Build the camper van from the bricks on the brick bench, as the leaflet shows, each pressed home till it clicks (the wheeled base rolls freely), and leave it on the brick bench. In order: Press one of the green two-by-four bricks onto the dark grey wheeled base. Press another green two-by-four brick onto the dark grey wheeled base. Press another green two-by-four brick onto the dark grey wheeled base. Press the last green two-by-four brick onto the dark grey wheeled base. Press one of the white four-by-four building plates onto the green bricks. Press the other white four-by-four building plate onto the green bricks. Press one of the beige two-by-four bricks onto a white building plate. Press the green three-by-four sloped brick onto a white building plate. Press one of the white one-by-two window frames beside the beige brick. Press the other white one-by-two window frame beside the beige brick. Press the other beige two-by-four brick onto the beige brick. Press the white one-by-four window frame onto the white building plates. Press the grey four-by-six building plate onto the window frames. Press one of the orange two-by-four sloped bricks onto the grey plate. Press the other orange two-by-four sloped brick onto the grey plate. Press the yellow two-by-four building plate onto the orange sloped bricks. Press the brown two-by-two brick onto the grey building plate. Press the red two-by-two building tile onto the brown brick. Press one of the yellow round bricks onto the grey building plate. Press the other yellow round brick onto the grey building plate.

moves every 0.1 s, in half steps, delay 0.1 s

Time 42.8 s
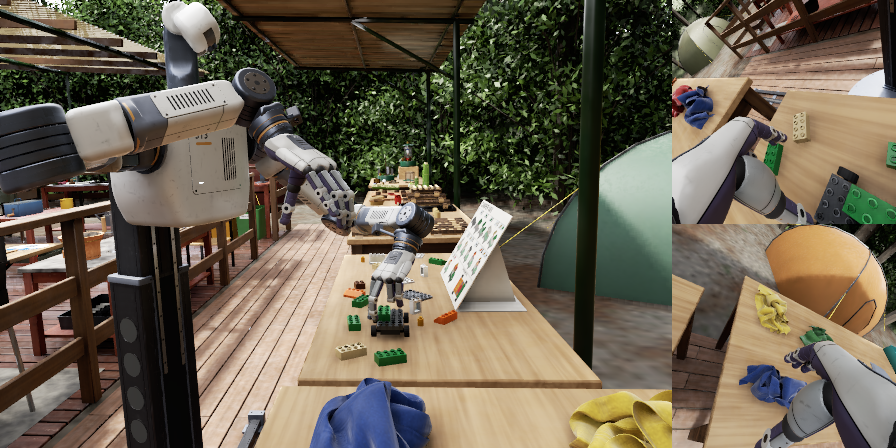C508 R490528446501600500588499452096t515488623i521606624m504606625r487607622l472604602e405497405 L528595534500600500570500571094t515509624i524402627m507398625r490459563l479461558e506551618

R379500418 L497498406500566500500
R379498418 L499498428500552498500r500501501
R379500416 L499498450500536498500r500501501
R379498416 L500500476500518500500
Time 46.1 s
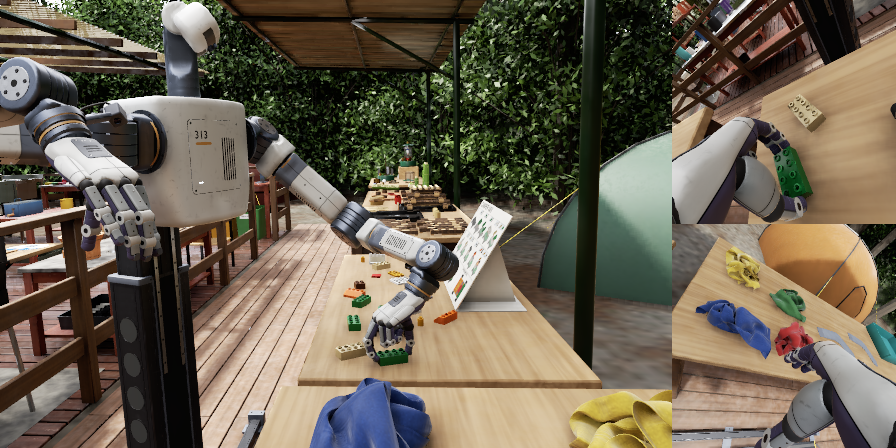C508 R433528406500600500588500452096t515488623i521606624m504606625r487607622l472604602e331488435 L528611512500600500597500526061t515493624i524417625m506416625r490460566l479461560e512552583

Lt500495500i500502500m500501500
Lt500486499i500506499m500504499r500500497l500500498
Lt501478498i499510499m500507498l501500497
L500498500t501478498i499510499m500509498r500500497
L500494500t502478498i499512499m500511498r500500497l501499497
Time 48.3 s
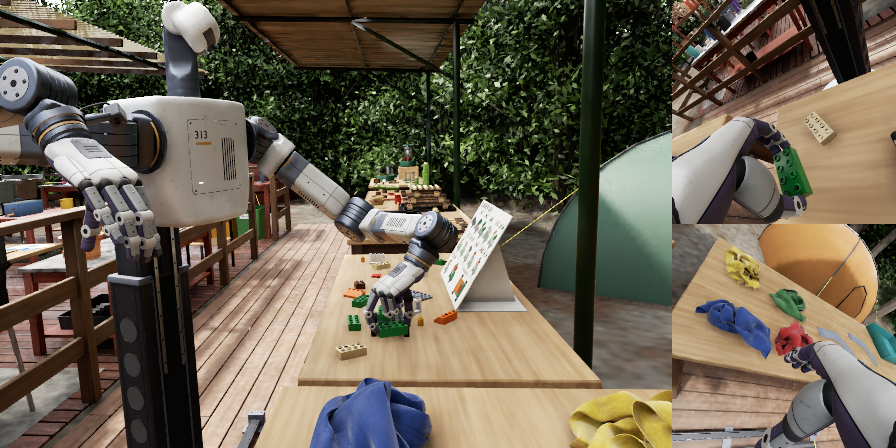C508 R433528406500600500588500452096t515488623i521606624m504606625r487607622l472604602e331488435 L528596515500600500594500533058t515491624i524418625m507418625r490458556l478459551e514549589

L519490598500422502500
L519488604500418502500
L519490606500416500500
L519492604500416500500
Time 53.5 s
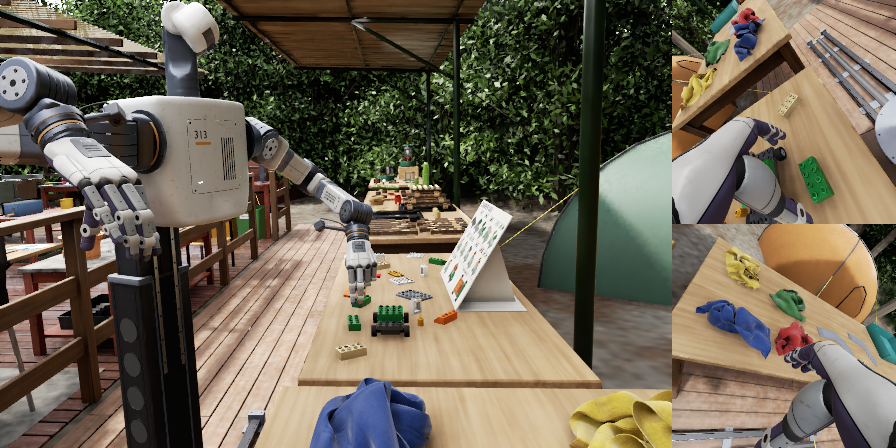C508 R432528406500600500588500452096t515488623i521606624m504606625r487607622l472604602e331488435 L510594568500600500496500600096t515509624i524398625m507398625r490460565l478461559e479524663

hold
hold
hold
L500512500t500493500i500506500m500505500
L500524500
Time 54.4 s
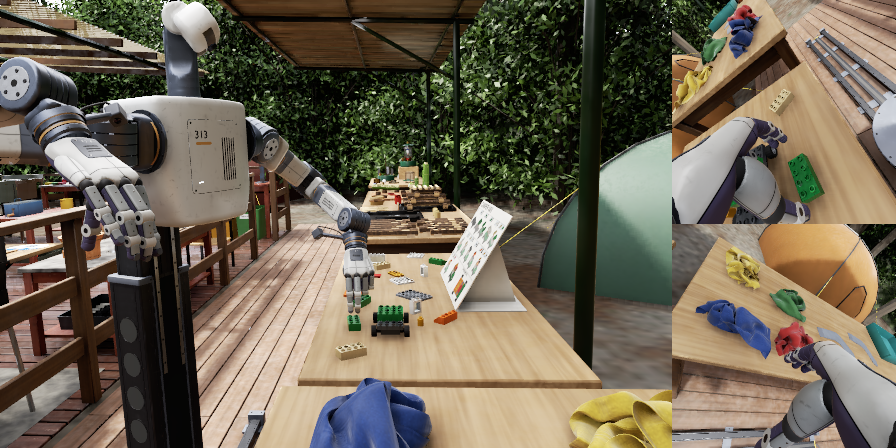C508 R433528406500600500588500452096t515488623i521606624m504606625r487607622l472604602e331488435 L509601569499600500497500600082t515501624i524404625m506404625r490460566l478461559e477527662

L500544500t500498500i500501500m500501500
L500532500t500501500m500501500
hold
L500506500
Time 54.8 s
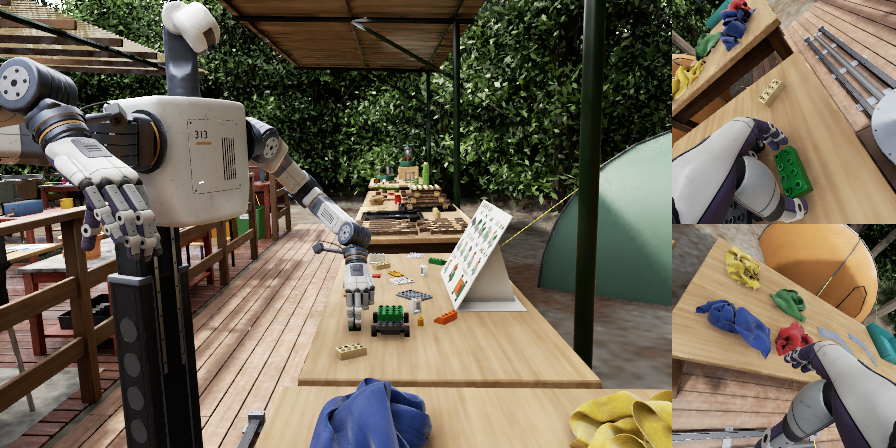C508 R433528406500600500588500452096t515488623i521606624m504606625r487607622l472604602e331488435 L509611569499600500497500600074t515496625i524408626m506407625r490460566l478461559e475534660

hold
hold
Lt500495500i500504500m500505500
hold
Li500504500m500505500
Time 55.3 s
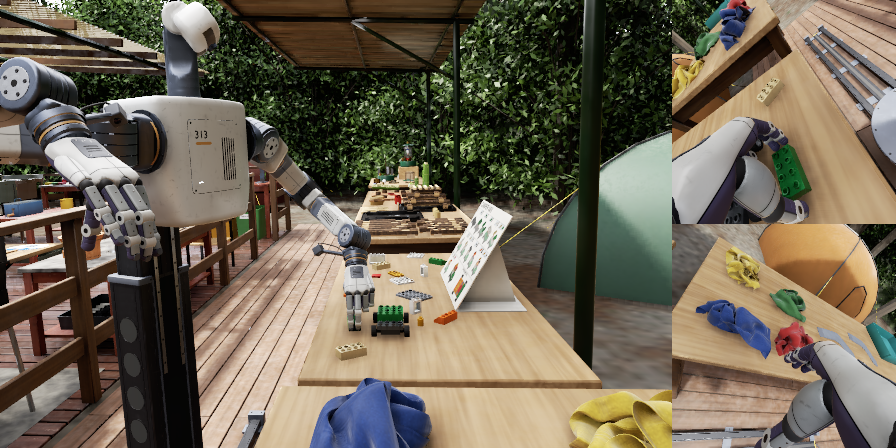C508 R433528406500600500588500452096t515488623i521606624m504606625r487607622l472604602e331488435 L509611569500600500497500600072t515496624i524409625m506410625r490460566l478461559e474534660

Lt500496500i500504500m500505500
Lt500496500i500505500m500505500
Lt500496500m500505500
Lt500501500i500505500m500501500
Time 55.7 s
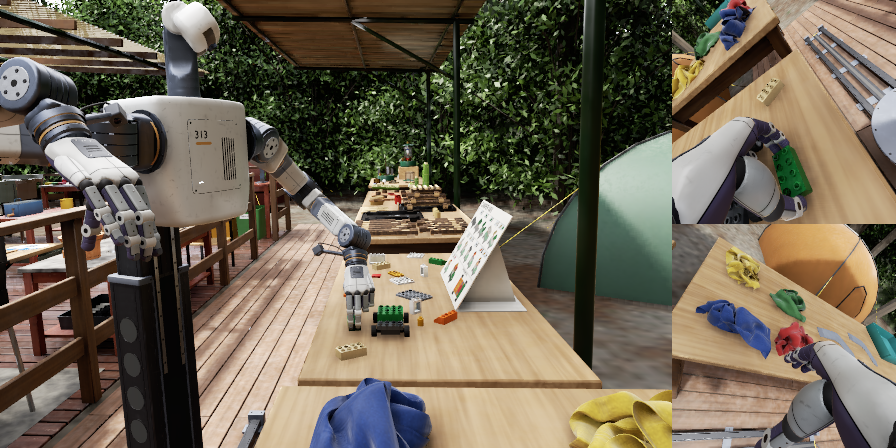C508 R433528406500600500588500452096t515488623i521606624m504606625r487607622l472604602e331488435 L509611569500600500497500600062t515492624i524415625m506415625r490460566l478461559e474534660

Li500505500m500499500
Lt500499500i500500499m500501500
Lt500489500i500502500m500504500r500500499l501500499
Lt501480499i499505500m500509499r500500497l501500497
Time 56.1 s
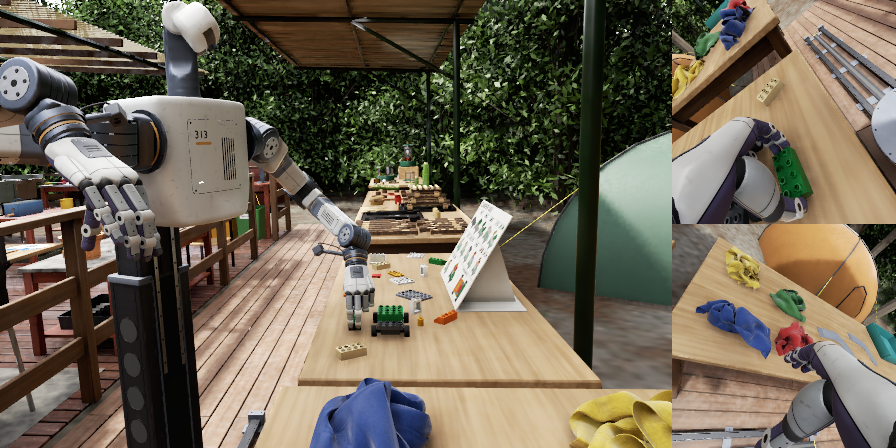C508 R433528406500600500588500452096t515488623i521606624m504606625r487607622l472604602e331488435 L509611569500600500497500600062t515493624i524417625m506416625r490460566l478461559e474534660

Lt501478498i499509500m500510498
L500498500i499510500m500511498r500500497
L500494500t501480497i499512499m500512497r500500497l501500498
L500488500l501499498
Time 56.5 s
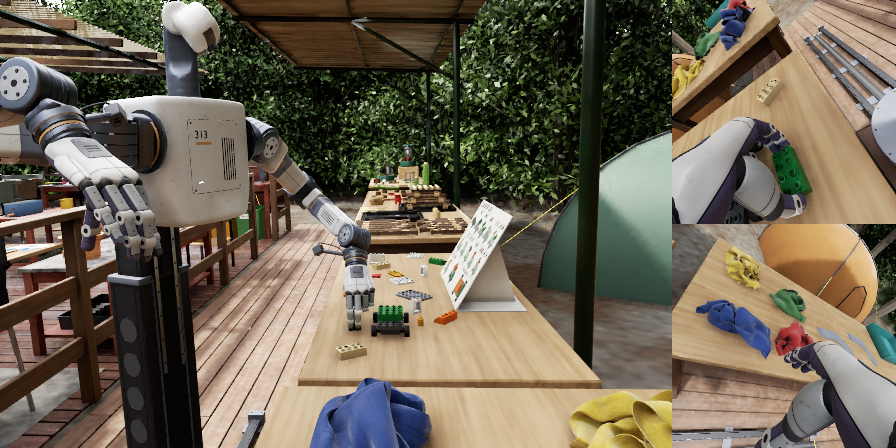C508 R433528406500600500588500452096t515488623i521606624m504606625r487607622l472604602e331488435 L509611569500600500497500600058t515490625i524416626m506416625r490460562l479461556e474534660

L500482500r500500497l500499498
L500472500t501479497i499510499m499511498r500500497l500500498
L500460500
L500452500r500499497l500499498
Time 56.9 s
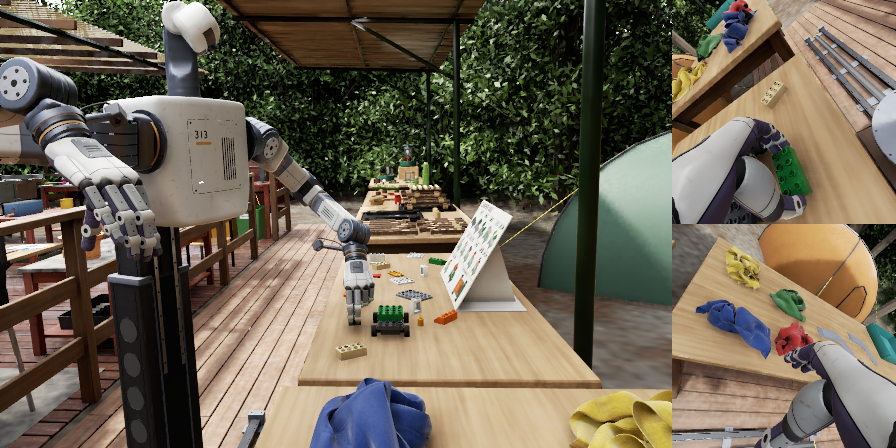C508 R433528406500600500588500452096t515488623i521606624m504606625r487607622l472604602e331488435 L509607569500600500497500600058t515491624i523417625m506417625r491460559l479460554e475532661

L500450500
L500458500
L500468500
L500480500r499499499l500499499e502490504
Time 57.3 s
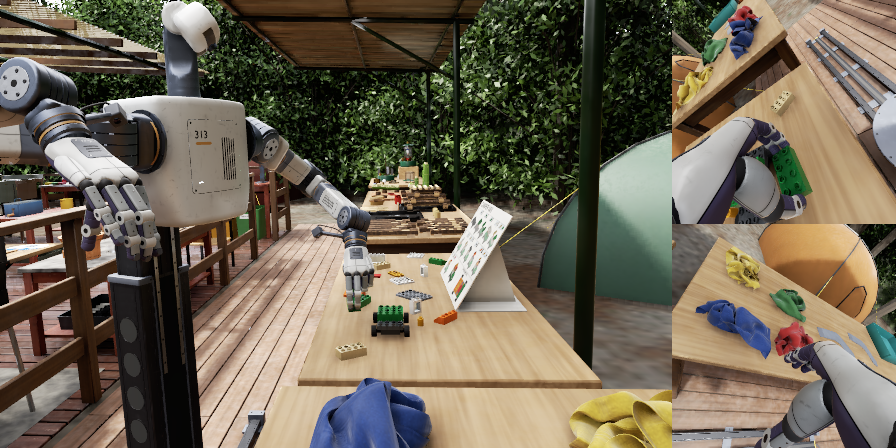C508 R433528406500600500588500452096t515488623i521606624m504606625r487607622l472604602e331488435 L509598569500600500497500600058t516490624i523417625m506417625r491459557l479459552e478524663

L500490500
hold
hold
hold
L506496500500488500500
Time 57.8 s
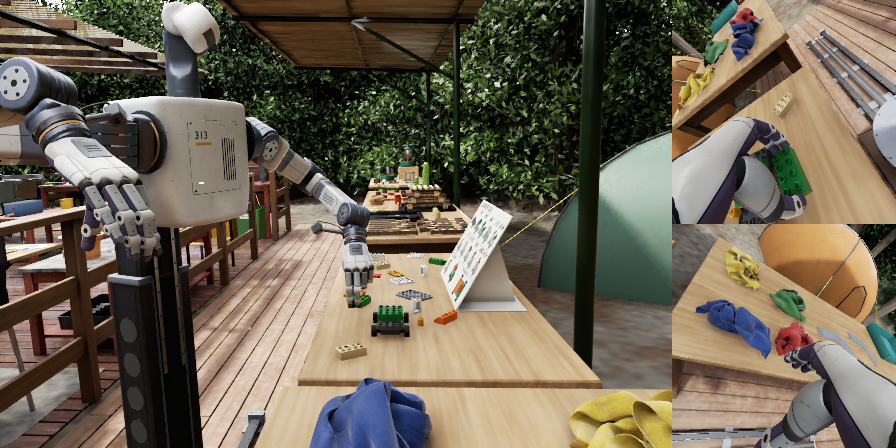C508 R433528406500600500588500452096t515488623i521606624m504606625r487607622l472604602e331489435 L509596569500600500497500600058t516490624i523417625m506417625r490458556l478458551e478523663

L512492500500474500500
L520488500500454500500
L526486500502438500500e436558495
L532488500502426500500t500479498r500499500e416588479
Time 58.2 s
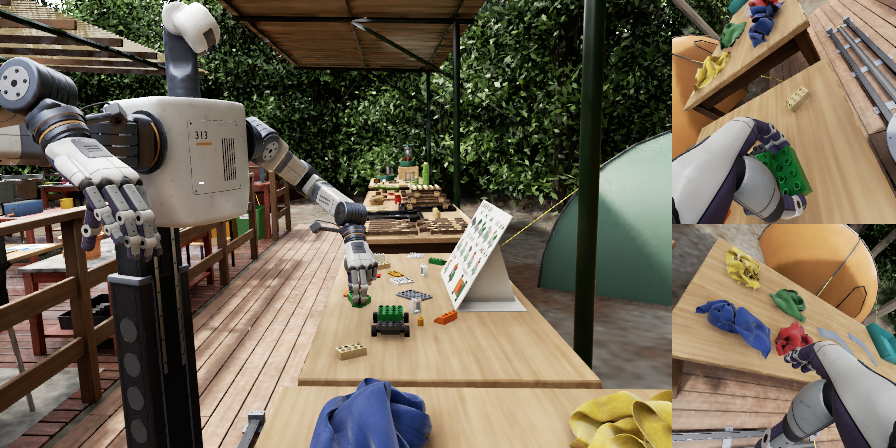C508 R433528406500600500588500452096t515488623i521606624m504606625r487607622l472604602e331489435 L512595569499600500476500597058t516490624i523417625m506417625r490458556l478458551e475525664

L536490499500420498500e407606461
L538496499500418498500e413612443
L538498499500416498500
L538500499502418500500
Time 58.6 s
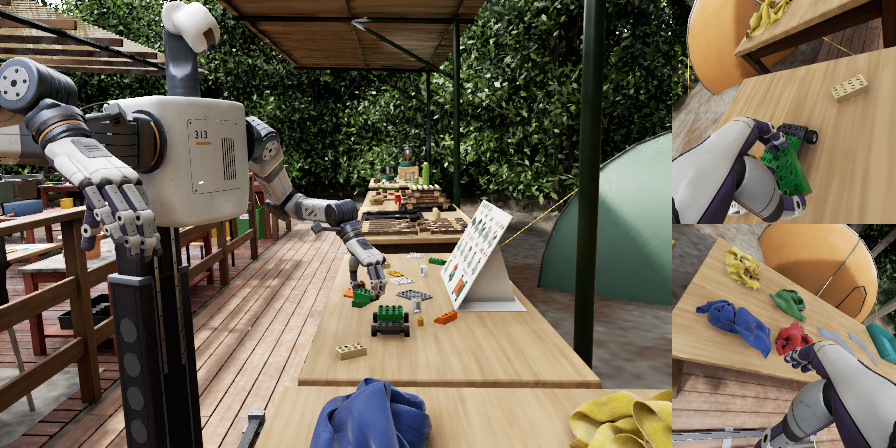C508 R433528406500600500588500452096t515488623i521606624m504606625r487607622l472604602e331488435 L519593569500600500431500572058t515491624i523417625m506417625r490457556l478458551e459543658

L536500497502420500500
L532500498502428500500
L526502498500436500500
L518506498500456500500
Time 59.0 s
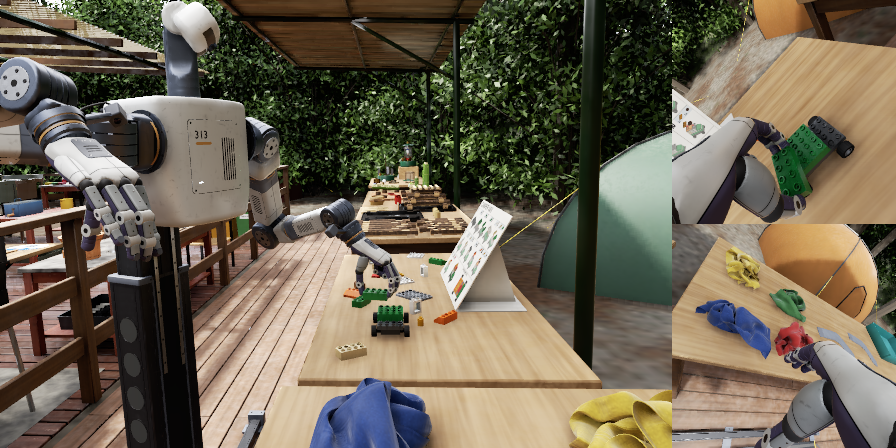C508 R433528406500600500588500452096t515488623i521606624m504606625r487607622l472604602e331488435 L525593569500600500404500529058t515491624i523417625m506417625r490457556l478458551e450562640

L512510498502474500500
L506508500502488500500
hold
hold
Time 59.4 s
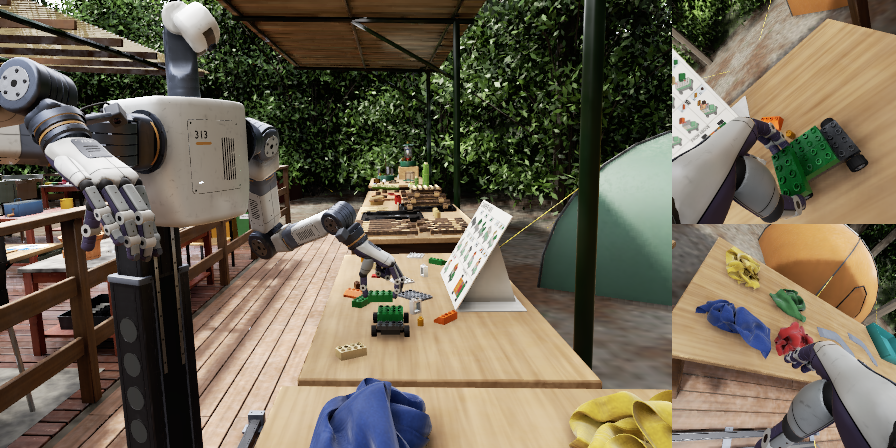C508 R433528406500600500588500452096t515488623i521606624m504606625r487607622l472604602e331488435 L528594569500600500401500512058t515491624i523417625m506417625r490457556l478458551e448568631

hold
L504502476
L507504454498502500500
L513506430
L513506424496502500500
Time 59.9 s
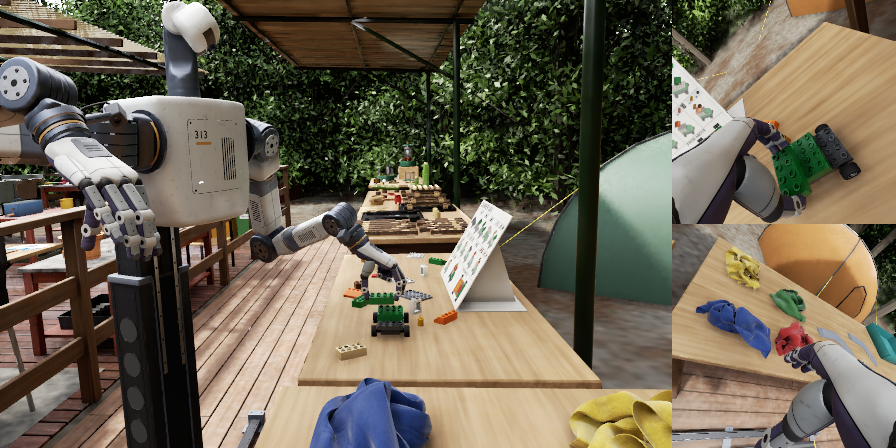C508 R433528406500600500588500452096t515488623i521606624m504606625r487607622l472604602e331488435 L529595564500600499401500512058t515491624i523417625m506417625r490457556l478458551e450570628

L513508422
L511508432496500500500
L509518456
L504528484
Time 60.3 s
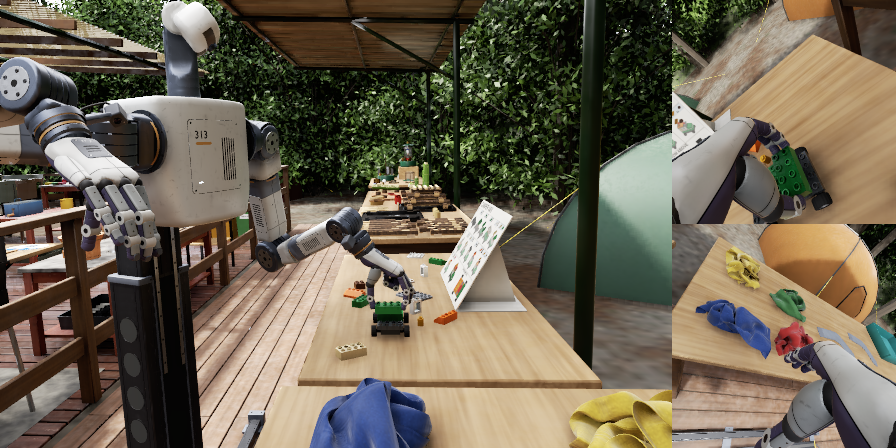C508 R433528406500600500588500452096t515488623i521606624m504606625r487607622l472604602e331488435 L531597549500600497401500512058t515491624i523417625m506417625r490457556l478458551e456574616

L502530502
L500524506
L500518506
L500512504
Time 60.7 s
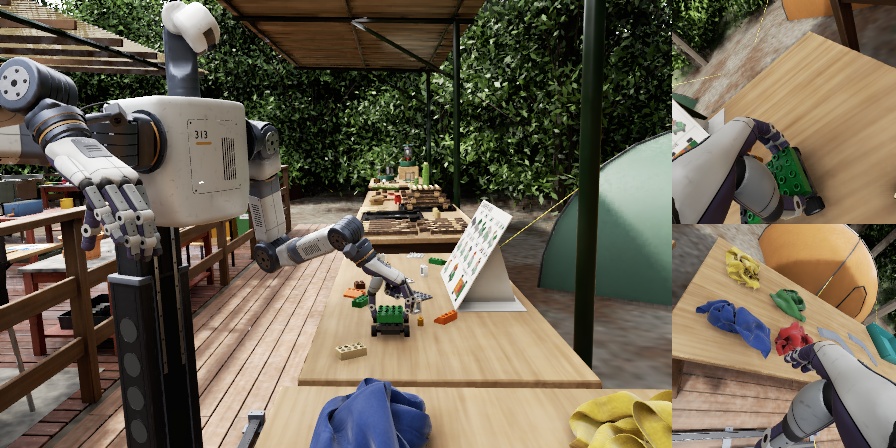C508 R433528406500600500588500452096t515488623i521606624m504606625r487607622l472604602e331488435 L531602549500600497401500512058t515491624i523417625m506417625r490457556l478458551e455575614

hold
hold
hold
L502502500t503466493i499516498m500516497
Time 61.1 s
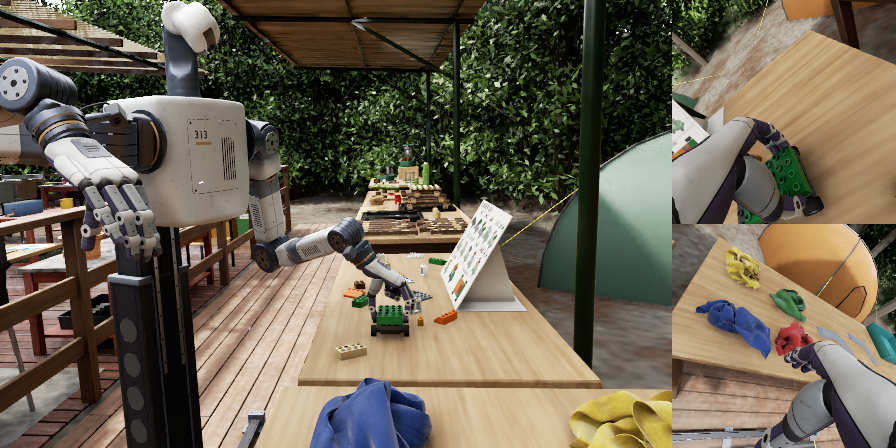C508 R433528406500600500588500452096t515488623i521606624m504606625r487607622l472604602e331488435 L532603549500600497401500512058t514491624i523417625m506417625r490457556l478458551e454575615

L504502500t504454488i499522497m500522495
L506504500t504453486m500522494
L504506500t504452486i499523496m500523494
L502510500
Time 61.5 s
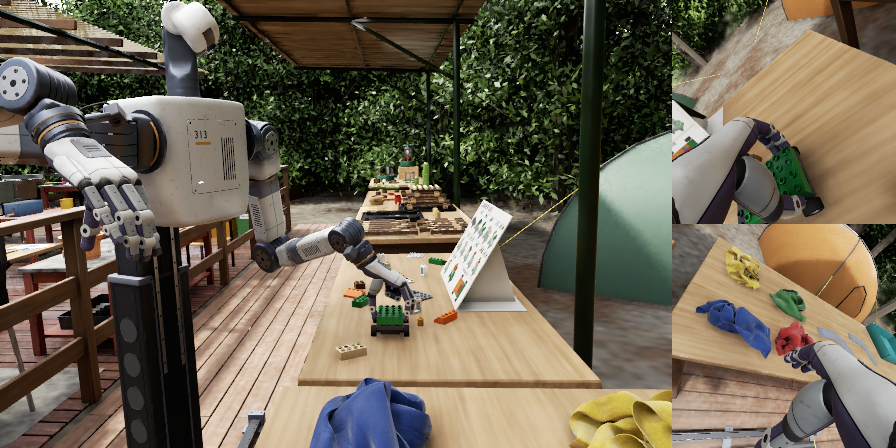C508 R432528406500600500588500452096t515488623i521606624m504606625r487607622l472604602e331488435 L532603549500600497401500512057t514490624i524418625m506418625r490457556l478458551e454575615

L502516500
L502522502
L502528502
L502532502
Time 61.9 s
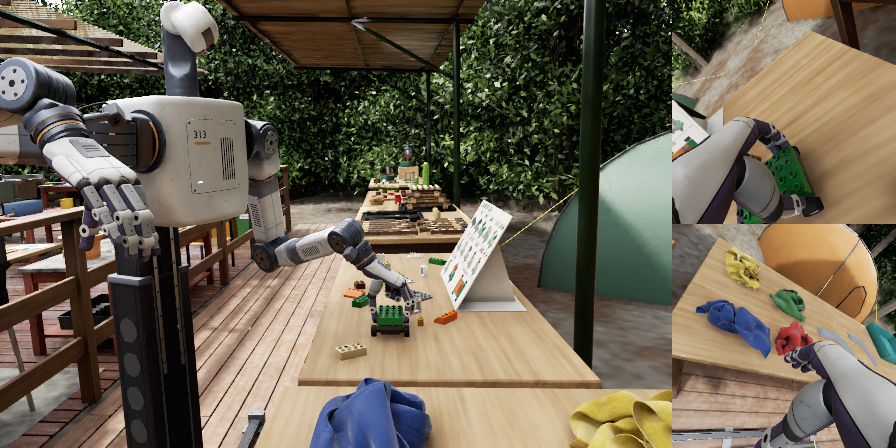C508 R432528406500600500588500452096t515488623i521606624m504606625r487607622l472604602e331488435 L532603549500600497401501512057t515491624i524419625m507419625r490457556l478458551e454575615

L502534502
hold
hold
hold
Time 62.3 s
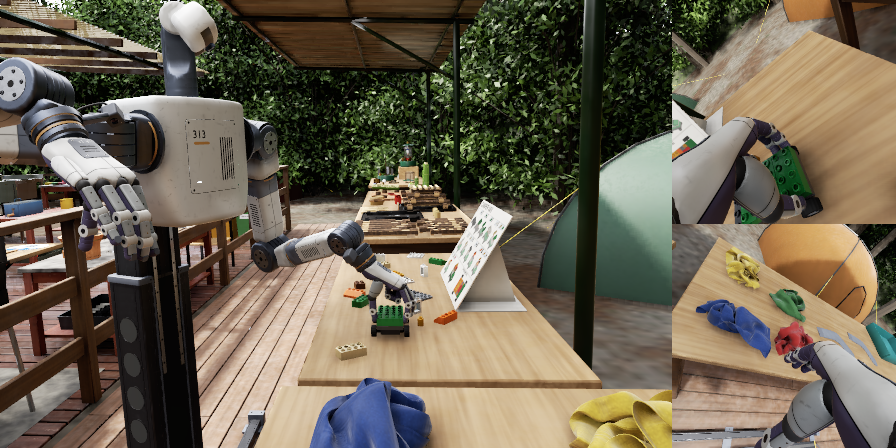C508 R432528406500600500588500452096t515488623i521606624m504606625r487607622l472604602e331488435 L532604549501600496401501512057t514491624i524419625m507419624r490457556l478458551e454575615

L500514502t503462492i498517498m499517496
L500500502t501487499i499506499m500506499
L500498502t500501500i500499500m500499500
L500494502t500503500i500497500m500497500
